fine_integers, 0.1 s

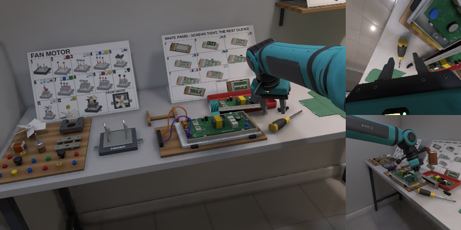R 634 6 89, 26 -28 -92, 47 87 -13, 50. Camera -210 266 566, 86 9 -50, 5 -100 -8
63435,598,8901,6576,27205,-3044,4993

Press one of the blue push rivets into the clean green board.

62106,4583,9386,2680,29463,-2210,4993
